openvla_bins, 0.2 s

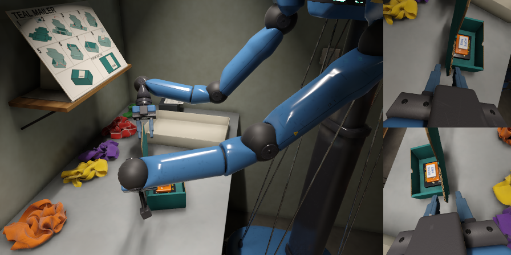R -189 33 1118, 9 97 -22, -99 7 -10, 37. L -152 183 849, -7 32 94, 99 -6 10, 29. Base. Camera 1548, 1 -87 -48

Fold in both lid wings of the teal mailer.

128 134 127 128 128 129 82 127 130 134 128 129 129 70 128 128 128
